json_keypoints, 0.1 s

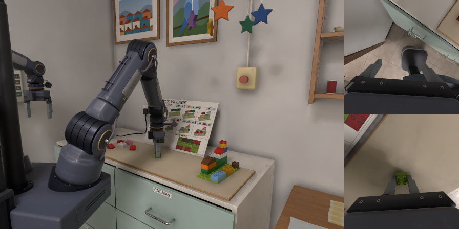R 463 -306 29, 0 0 -100, -88 -48 0, 31. L 358 260 212, 0 0 -100, 0 -100 0, 110. Base. Camera -544 -595 400, 96 21 -17, 21 -98 0
{"right": {"points": [462.9, -306.0, 148.9, 484.9, -293.6, 28.9, 440.6, -317.8, 28.9]}, "left": {"points": [358.3, 259.7, 332.4, 358.0, 194.8, 212.4, 358.0, 324.8, 212.5]}, "base": [0.0, 0.0, 0.000]}

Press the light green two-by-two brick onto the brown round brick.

{"right": {"points": [462.4, -309.8, 157.2, 471.2, -304.5, 37.2, 453.3, -314.4, 37.2]}, "left": {"points": [358.3, 259.6, 332.4, 358.2, 194.7, 212.4, 358.2, 324.7, 212.4]}}
